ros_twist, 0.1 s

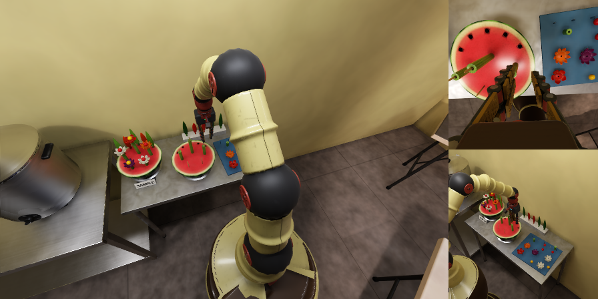R 603 -166 235, 2 1 -100, -34 -94 -1, 30. Camera 36 147 982, 47 -36 -80, -60 -80 0

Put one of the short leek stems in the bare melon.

twist: {linear: {x: 0.033, y: -0.208, z: -0.090}, angular: {x: 0.00, y: 0.00, z: 0.00}}
gripper: {position: 0.030}
